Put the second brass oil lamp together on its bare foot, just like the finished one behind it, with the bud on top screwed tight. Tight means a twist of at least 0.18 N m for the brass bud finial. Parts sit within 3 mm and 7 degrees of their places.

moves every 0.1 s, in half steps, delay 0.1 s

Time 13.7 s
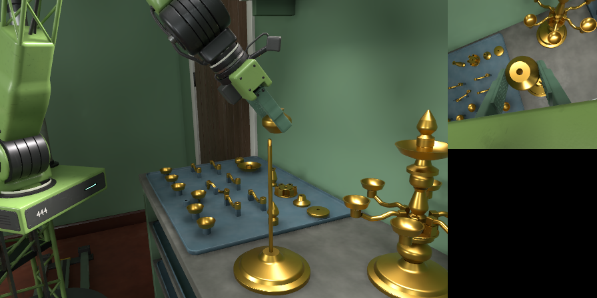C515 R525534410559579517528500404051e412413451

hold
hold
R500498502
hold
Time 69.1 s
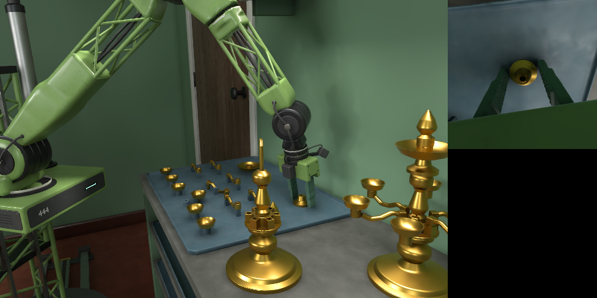C515 R550603476515598509553500415055e470450480

hold
hold
hold
hold
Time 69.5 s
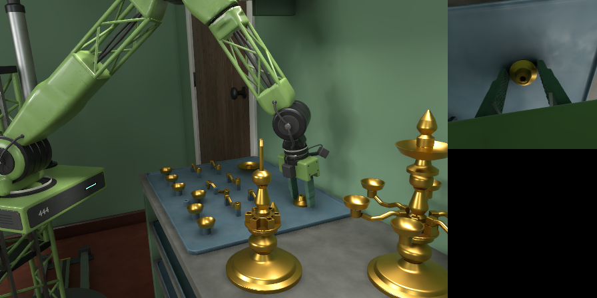C515 R550603476515598509553499415047e470450481

hold
hold
hold
R500488500
R500472498
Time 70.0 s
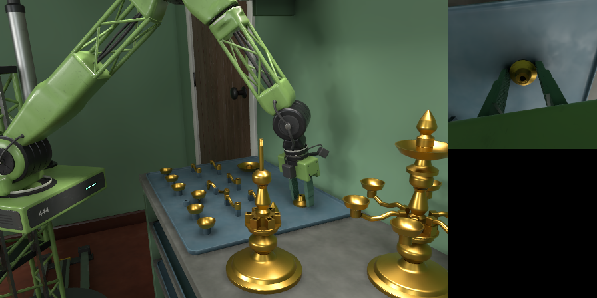C515 R550603476515598509553499415046e470450480

R495450489500502500500
R490434478500504500500
R479428458500506500500
R473432439500508500500
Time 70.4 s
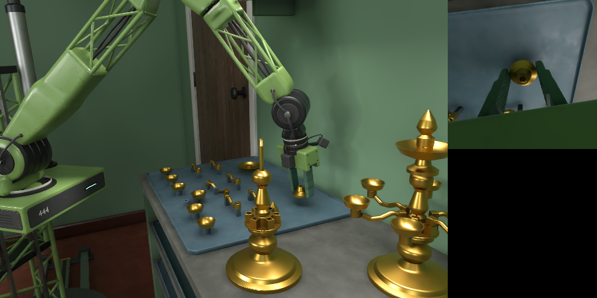C515 R549594474515598509552499415046e465444480

R468434428500510502500
R467432426500512502500
R465430424500512500500
R465430424500512500500
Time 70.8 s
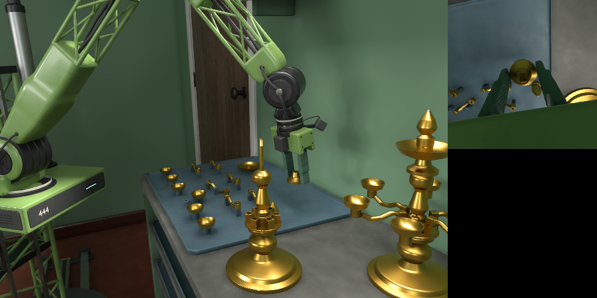C515 R542579459515599508546500411046e453434473

R467430426500510500500
R467430426500510500500
R465432424498512500500
R465430424498512500500
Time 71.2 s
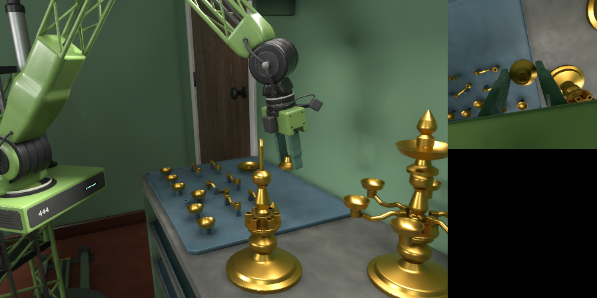C515 R535564442516598507538500408046e441426466

R467430426500512500500
R467430424500512500500
R467430424500510500500
R467432426498510500500
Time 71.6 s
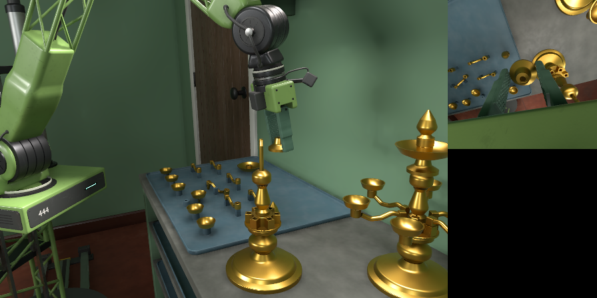C515 R527548426517598505529500404046e429420461

R469442431498510500500
R470454437500508500500
R473476439500506500500
R476496444
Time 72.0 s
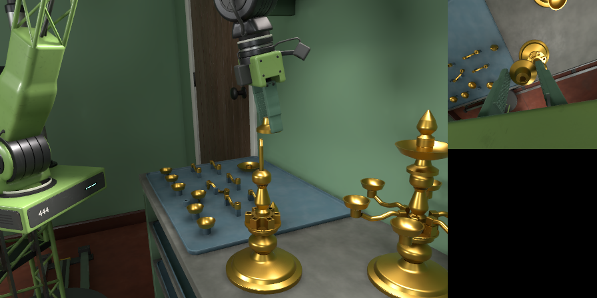C515 R520535411517598503523499403046e421416456

R484506461
R490506476
R495504489
hold
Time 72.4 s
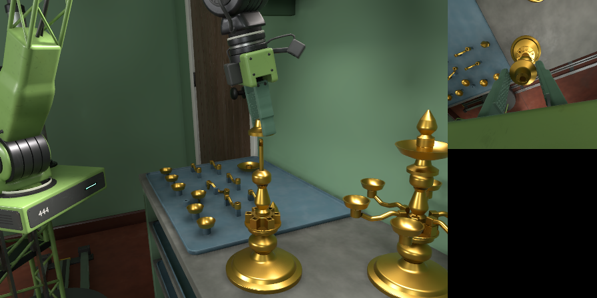C515 R516536402517598503522499402046e419417452

hold
hold
hold
R500506500
R500512500
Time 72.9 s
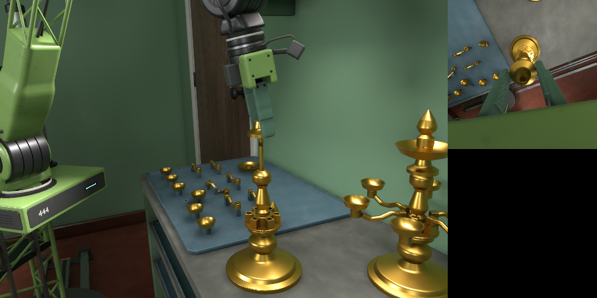C515 R516536401517598503521499402046e419417451

R500516500
R498514500
hold
R500500500
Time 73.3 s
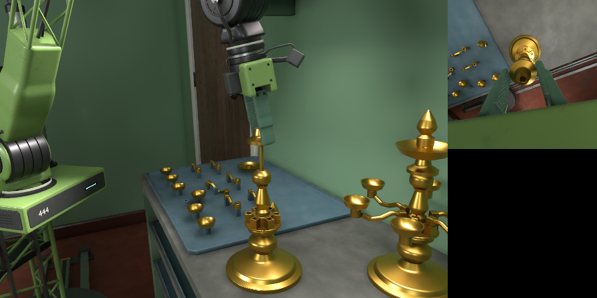C515 R516539401517598503521499402046e420417451

hold
hold
R500508500
R500522500
R500536500
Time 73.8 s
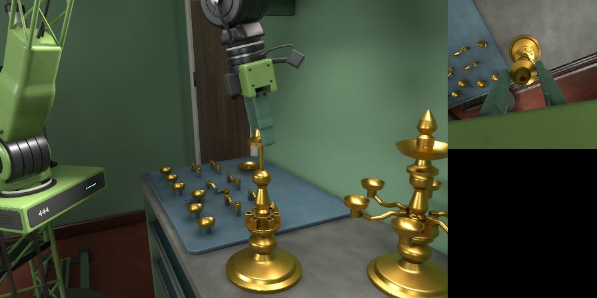C515 R516540401517598503521499402046e421418451

R500544500
R500542500
R498534500
R498522500
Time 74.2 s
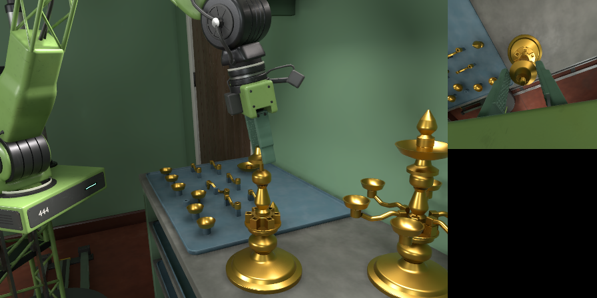C515 R516549401517598503521499402046e424420448

R498512500
hold
hold
hold
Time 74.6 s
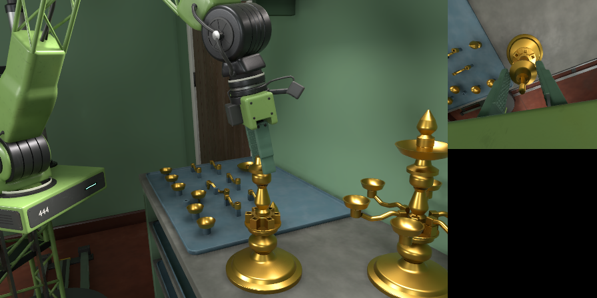C515 R516552401517598503521499402046e425422448

R498500500500500502516
hold
R500500500500500500500
hold
hold
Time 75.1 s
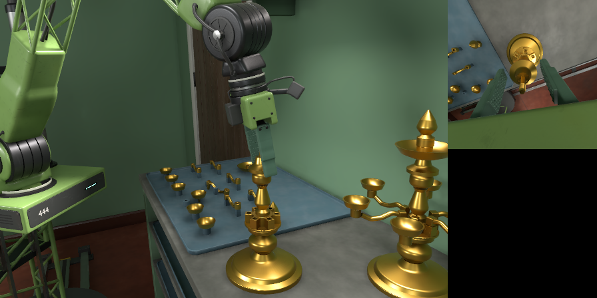C515 R516552401517599503521499402063e426422448

hold
R498492500
R496480499
R487462499
R477442497
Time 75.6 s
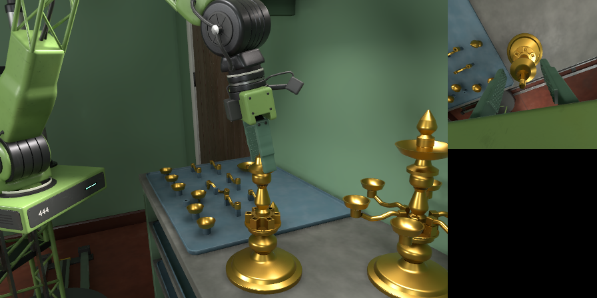C515 R515550401517599503521499402063e424421448

R477422506500498500468
R488408519500496500500
R498402535500494500500
R503402547501492498500
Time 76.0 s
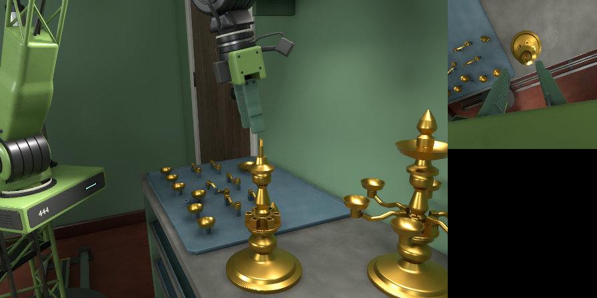C515 R512532404517598503523499403040e416414453

R507418560501490498500
R508444576501488498500
R512478592501486498500
R512512600501484498500
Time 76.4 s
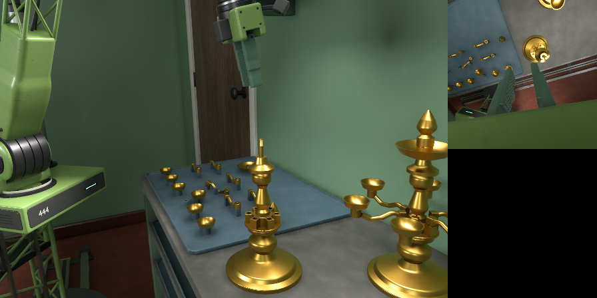C515 R513516418519598505531499405031e408408463

R513538602501482498500
R510548600503482497500
R510560590503486497500
R509574578501488498500
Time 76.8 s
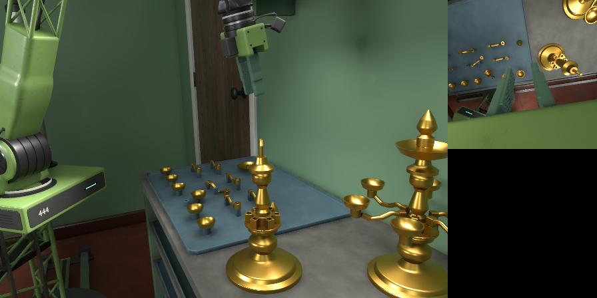C515 R516525440520598509543499410031e409407471

R508586566501488498500
R507594552501490498500
R504600542502494500500
R504602534502496500500
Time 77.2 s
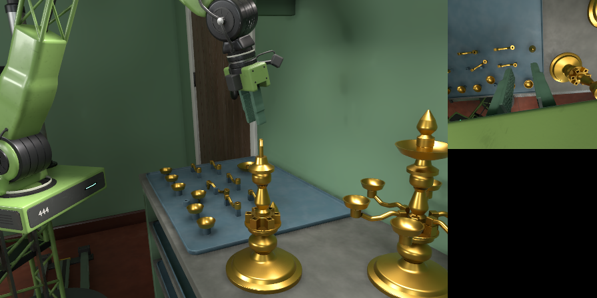C515 R517544454520597511550499413031e417410474

R503592528502496500500
R501578520502496500500
R499556515500496498500
R500536508
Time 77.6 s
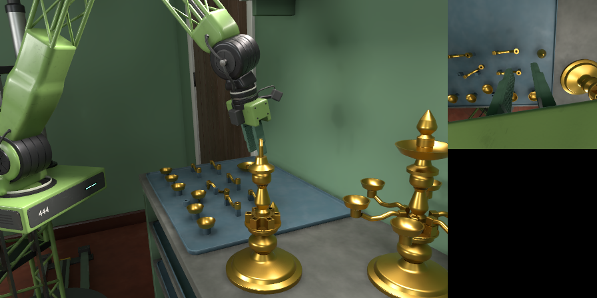C515 R518563459520597513552500415031e428416473

R501518504
R500506502
hold
hold
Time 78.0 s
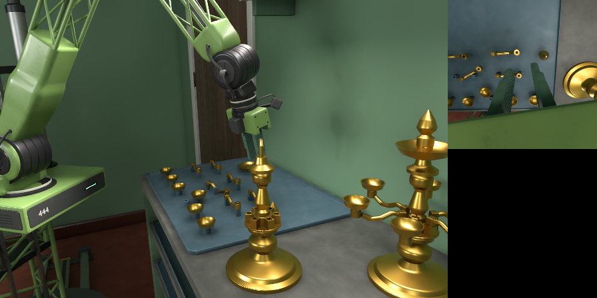C515 R518567460521597512553499415031e432418473

hold
B500500505
B500500519
B500500537
B500500549
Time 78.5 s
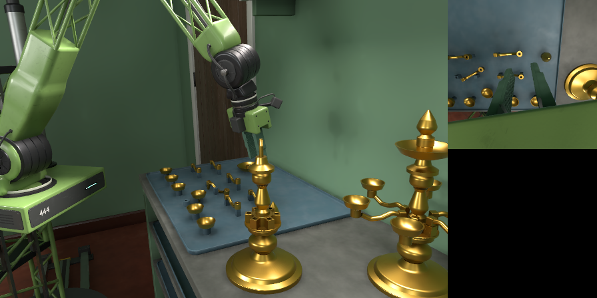C515 R519567465520597513555499416031e432418476

B500500551
B500500542
B500500526
hold
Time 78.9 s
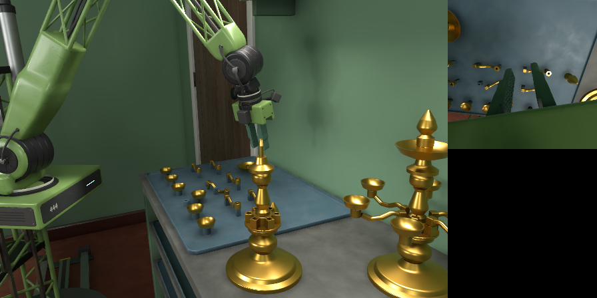C515 R522567490519597515565499424031e435418491

hold
hold
hold
hold
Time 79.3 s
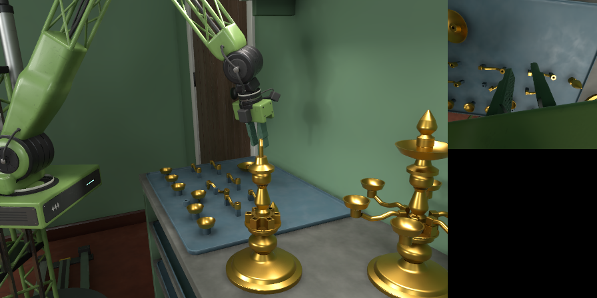C515 R523567495518597516567499426031e435418493

R499504511500498500500
R498512527500496500500
R496522550502492500500
R494530569501488498500
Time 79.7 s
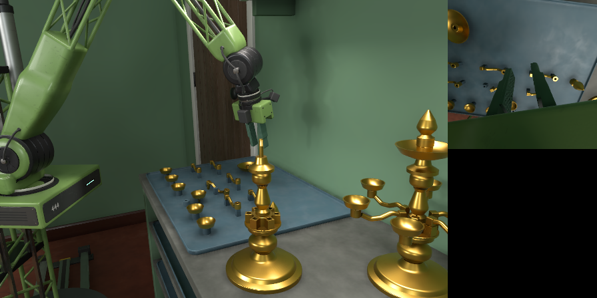C515 R522568498518597516569499427031e436419494

R494536586501486498500
R493540597503484497500
R492542601504484499500
R492540601504484499500
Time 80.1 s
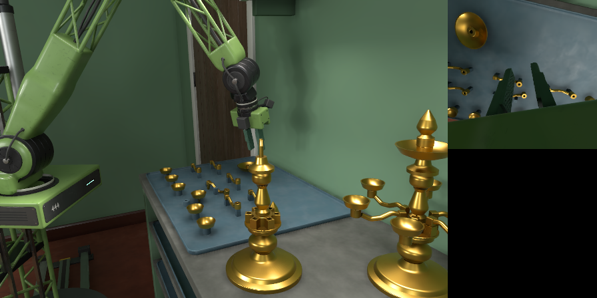C515 R521576516518597519576499435031e441422503

R494542600503484497500
R491540597503484497500
R490540595504484499500
R493538590504484499500
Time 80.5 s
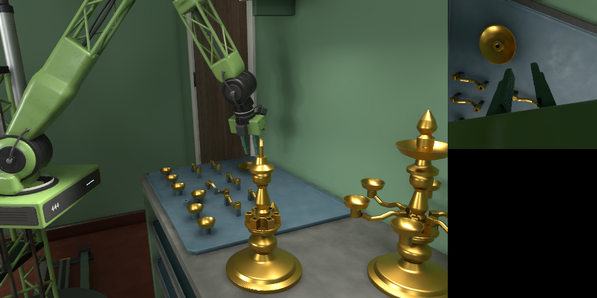C515 R519585538516596523583499444031e447427515

R494534576504486499500
R495530557502490500500
R497526532
R499520513
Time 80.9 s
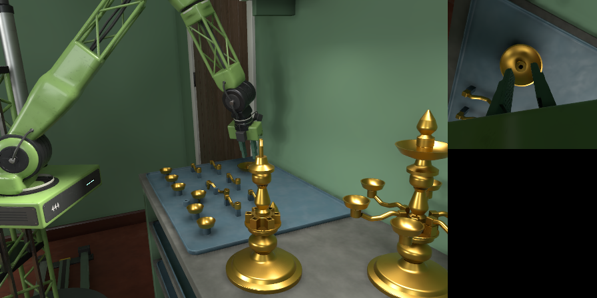C515 R518592555514595526588500453031e452432526

R500512502502500500500
hold
hold
hold
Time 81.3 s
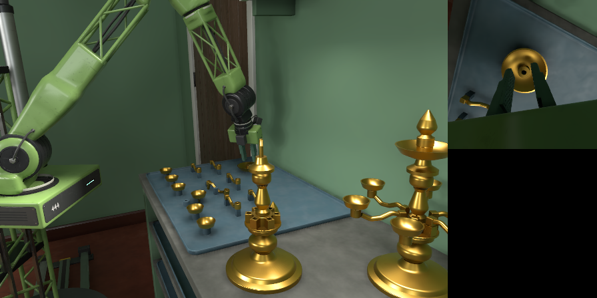C515 R518595556514595527588500453031e454434527

R500510500
R500520500
R500528500
R500528500
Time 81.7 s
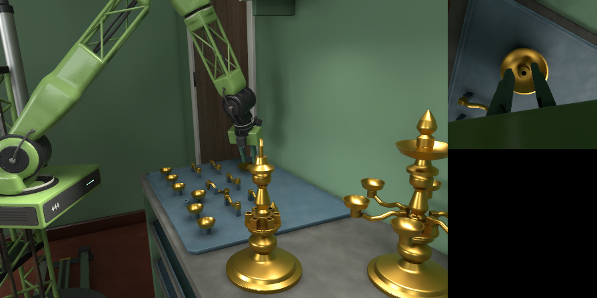C515 R518598556514595527588500453031e455436527

R500522500
R500512500
R500504500
hold
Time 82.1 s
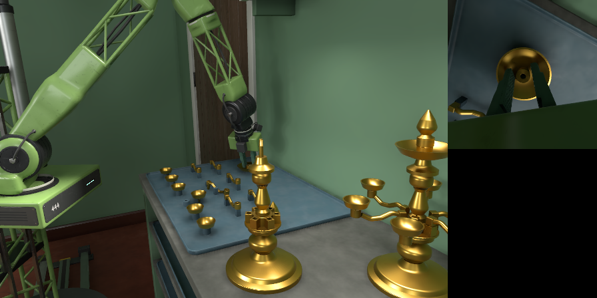C515 R518602556514595527588500453031e458439528

hold
R500500500500500500479
hold
hold
hold
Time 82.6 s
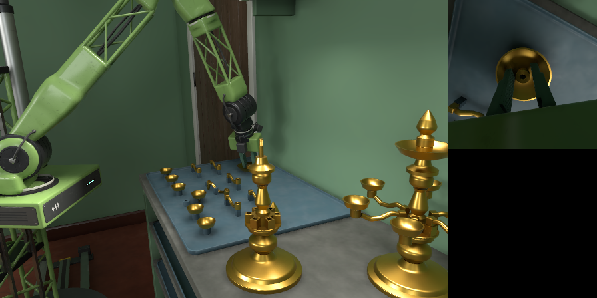C515 R518602556514595527588500453031e459439528

hold
hold
hold
hold
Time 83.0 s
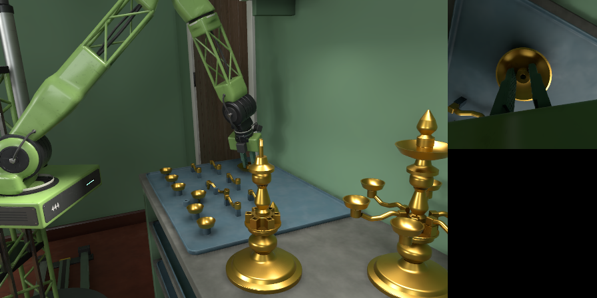C515 R518602556514595527588500453023e459439528

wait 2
R500488498
R499474496
R500452484500502500500
R504438468500506500500
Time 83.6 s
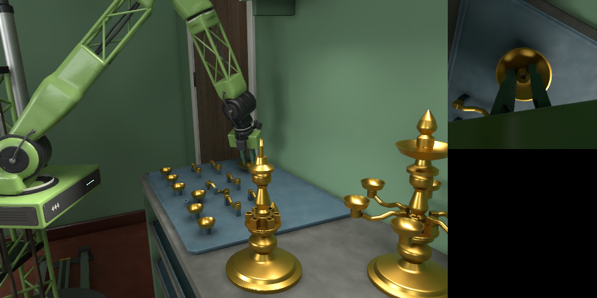C515 R518600556514595527588500453023e457437527

R506440441500510500500
R507450420500514500500
R511456409500516500500
R510454405500514500500
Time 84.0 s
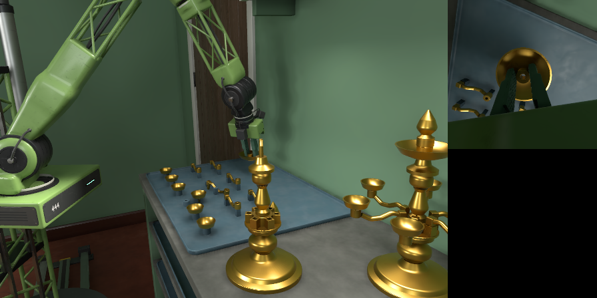C515 R519587541517595526584500446023e449429518

R510456405500514500500
R510454405500516500500
R510456407498516500500
R510456405498516500500
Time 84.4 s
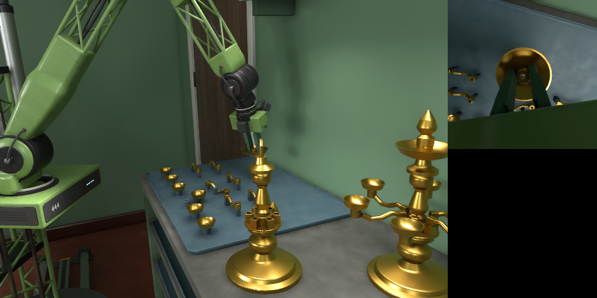C515 R522577521520595524577500437023e443423505

R510456405500516500500
R510454405500516500500
R510454405498516500500
R510456405498516500500
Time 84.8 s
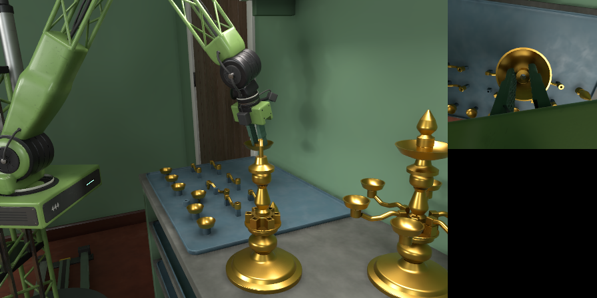C515 R523567500522595522569500428023e436419494

R510454405500516498500
R510454405500516498500
R510456405500516500500
R510456405500516500500
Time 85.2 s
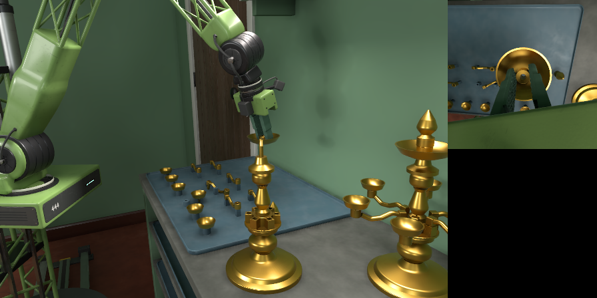C515 R526557479525595519560500420023e430416485

R510454405500516500500
R510454405498516500500
R510456405498516500500
R508456407500516500500
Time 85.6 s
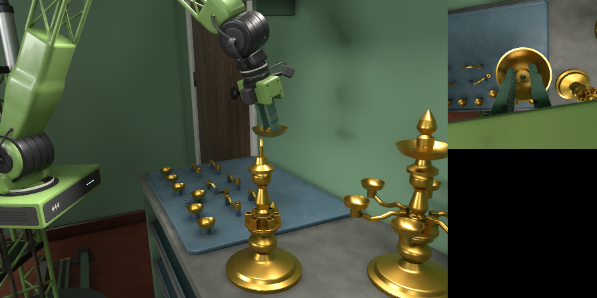C515 R527547458527595515550500413023e425414476

R509458409500516500500
R510460413500514498500
R507464426498512499500
R505472443498510500500
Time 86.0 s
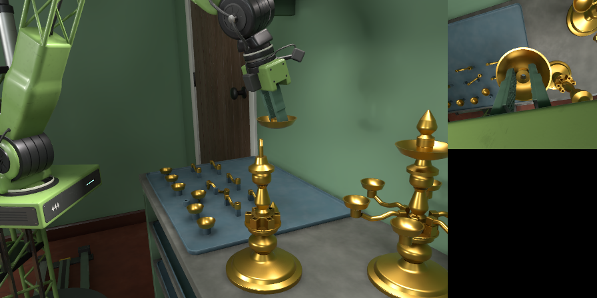C515 R529538438529595512540500408023e422414469

R503482462500506500500
R503488477500504500500
R501494489
hold
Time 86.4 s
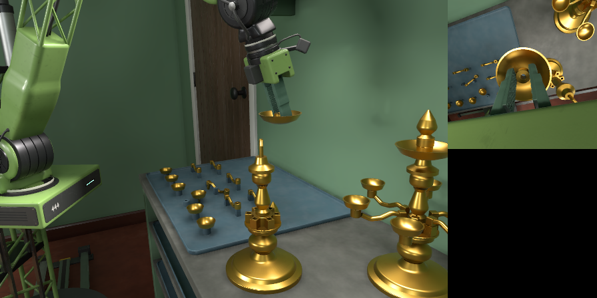C515 R530535431529595511535500406023e422415465

hold
hold
B500500499
B500500489
B500500472
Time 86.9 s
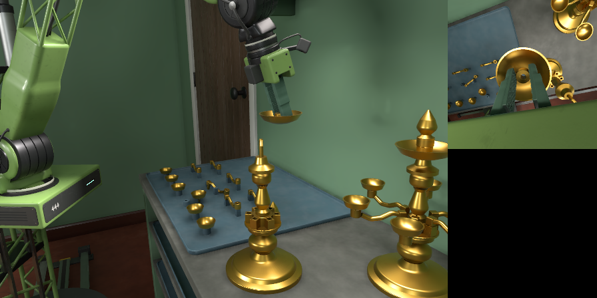C515 R530535430529595510535500406023e422415465

B500500457
B500500453
B500500461
B500500479
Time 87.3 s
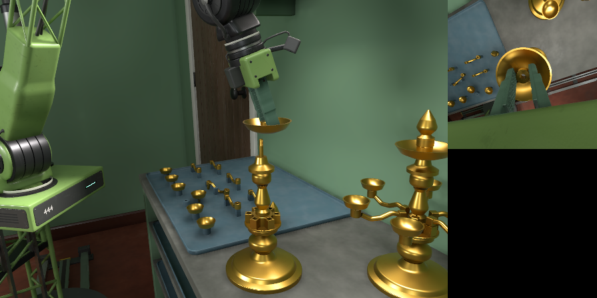C515 R519535405530595507523500403023e417415455

hold
R500498502
hold
hold
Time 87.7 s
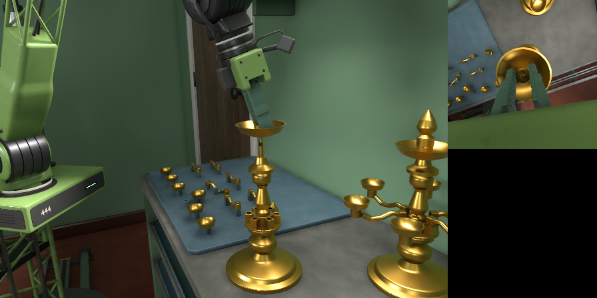C515 R517535402530595506521500402023e415415451

R500506500
R500512498
R500516498
R498514500
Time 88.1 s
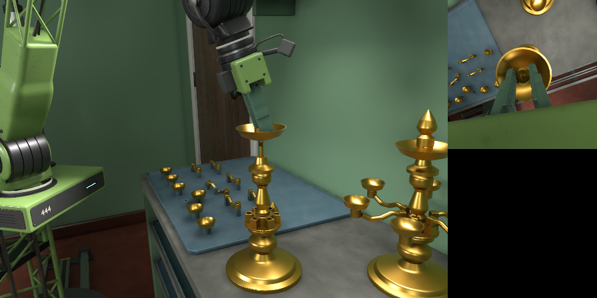C515 R517537401530595506521500402023e416415451

R500508500
R500502500
hold
hold
R500508500
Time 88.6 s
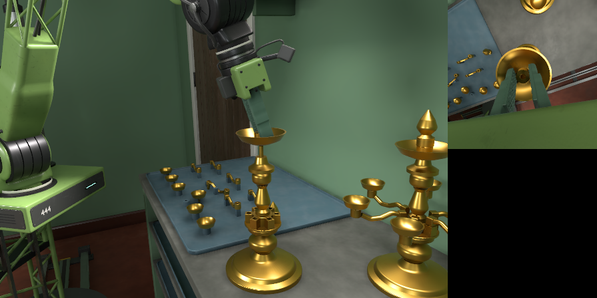C515 R517538401530595506521500402023e416416450

R500518500
R500524500
R500524500
R500518500
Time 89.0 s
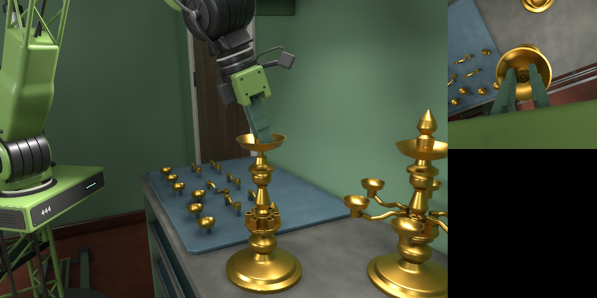C515 R517542401530595506521500402023e418417450

R500512500
hold
hold
R500502500500500500516
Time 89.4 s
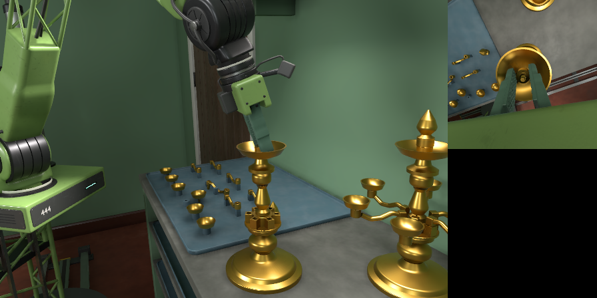C515 R517545401530595506521500402023e419418449

hold
hold
hold
hold
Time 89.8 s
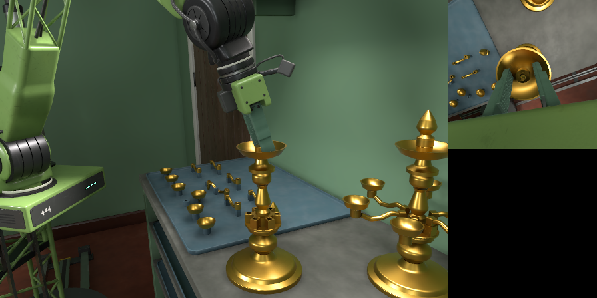C515 R517544401530595506521499402039e419417449

hold
R498502500
R496492499
R489480499
R474462496
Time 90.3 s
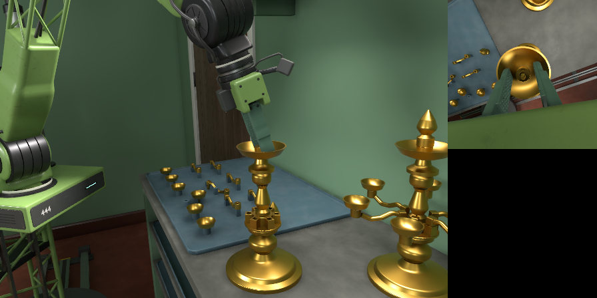C515 R516543401530595506521500402039e418417449

R462450495500498500503
R466448504499488502500
R482456519499476504500
R502472541498458509500
